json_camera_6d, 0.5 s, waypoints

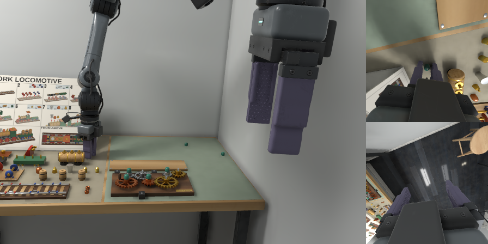R 96 4 371, -7 96 28, 2 28 -96, 94. L -354 121 1285, -7 96 29, -23 26 -94, 24. Base. Camera 514, 7 -96 -28
{"right": {"position": [0.096, 0.004, 0.371], "rotation": [0.997, 0.065, 0.040, 0.020, 0.280, -0.960], "gripper": 0.094}, "left": {"position": [-0.354, 0.121, 1.285], "rotation": [0.971, 0.131, -0.202, -0.230, 0.263, -0.937], "gripper": 0.024}, "base": [0.000, 0.000, 0.000]}

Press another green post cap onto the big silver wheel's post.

{"right": {"position": [0.096, 0.004, 0.371], "rotation": [0.997, 0.065, 0.040, 0.020, 0.280, -0.960], "gripper": 0.094}, "left": {"position": [-0.354, 0.122, 1.285], "rotation": [0.971, 0.132, -0.201, -0.230, 0.263, -0.937], "gripper": 0.000}, "base": [0.000, 0.000, 0.000]}
